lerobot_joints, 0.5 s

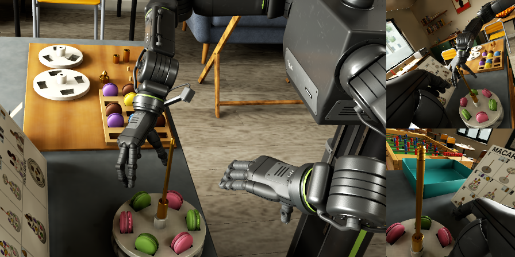R joints 82 16 -96 96 67 -40 60, 466 147 152, -27 35 -90, 79 61 0, 81, tips 13 -11 103, 20 89 104, 5 90 105, -8 34 55, -18 33 50. L joints -49 69 70 114 128 -80 -34, 336 376 298, -3 -36 -93, -66 71 -25, 81, tips 13 10 103, 18 -89 104, 3 -90 105, -11 -90 102, -24 -88 86. Torso joints 772. Base. Camera 616 906 804, -24 -79 -57, -97 19 14
{"right_j1.pos": 82.3, "right_j2.pos": 15.7, "right_j3.pos": -96.3, "right_j4.pos": 96.2, "right_j5.pos": 66.9, "right_j6.pos": -39.9, "right_j7.pos": 60.5, "right_grip.pos": 100, "right_thumb_x.pos": 13.1, "right_thumb_y.pos": -10.7, "right_thumb_z.pos": 103.0, "right_index_x.pos": 19.6, "right_index_y.pos": 89.0, "right_index_z.pos": 104.3, "right_middle_x.pos": 5.3, "right_middle_y.pos": 89.5, "right_middle_z.pos": 105.0, "right_ring_x.pos": -7.8, "right_ring_y.pos": 33.7, "right_ring_z.pos": 55.0, "right_little_x.pos": -17.8, "right_little_y.pos": 32.6, "right_little_z.pos": 49.8, "left_j1.pos": -49.3, "left_j2.pos": 69.0, "left_j3.pos": 69.8, "left_j4.pos": 114.2, "left_j5.pos": 128.2, "left_j6.pos": -79.9, "left_j7.pos": -33.9, "left_grip.pos": 100, "left_thumb_x.pos": 12.6, "left_thumb_y.pos": 10.4, "left_thumb_z.pos": 103.3, "left_index_x.pos": 17.7, "left_index_y.pos": -89.0, "left_index_z.pos": 104.2, "left_middle_x.pos": 3.3, "left_middle_y.pos": -89.5, "left_middle_z.pos": 105.2, "left_ring_x.pos": -10.5, "left_ring_y.pos": -90.1, "left_ring_z.pos": 102.1, "left_little_x.pos": -23.6, "left_little_y.pos": -87.9, "left_little_z.pos": 85.7, "t1.pos": 771.6, "forward.pos": 0.0, "left.pos": 0.0, "turn_left.pos": 0.0}

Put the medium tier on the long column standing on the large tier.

{"right_j1.pos": 82.6, "right_j2.pos": 32.9, "right_j3.pos": -95.5, "right_j4.pos": 102.3, "right_j5.pos": 73.3, "right_j6.pos": -37.1, "right_j7.pos": 57.4, "right_grip.pos": 50, "right_thumb_x.pos": 12.6, "right_thumb_y.pos": 13.7, "right_thumb_z.pos": 104.2, "right_index_x.pos": 19.5, "right_index_y.pos": 65.4, "right_index_z.pos": 105.3, "right_middle_x.pos": 5.3, "right_middle_y.pos": 65.6, "right_middle_z.pos": 105.0, "right_ring_x.pos": -7.9, "right_ring_y.pos": 33.0, "right_ring_z.pos": 54.4, "right_little_x.pos": -17.3, "right_little_y.pos": 32.3, "right_little_z.pos": 49.8, "left_j1.pos": -49.3, "left_j2.pos": 69.0, "left_j3.pos": 69.8, "left_j4.pos": 114.2, "left_j5.pos": 128.2, "left_j6.pos": -79.9, "left_j7.pos": -33.9, "left_grip.pos": 100, "left_thumb_x.pos": 12.6, "left_thumb_y.pos": 10.4, "left_thumb_z.pos": 103.3, "left_index_x.pos": 17.7, "left_index_y.pos": -89.0, "left_index_z.pos": 104.2, "left_middle_x.pos": 3.3, "left_middle_y.pos": -89.5, "left_middle_z.pos": 105.2, "left_ring_x.pos": -10.5, "left_ring_y.pos": -90.1, "left_ring_z.pos": 102.1, "left_little_x.pos": -23.6, "left_little_y.pos": -87.9, "left_little_z.pos": 85.7, "t1.pos": 771.8, "forward.pos": 0.1, "left.pos": 0.1, "turn_left.pos": 0.0}
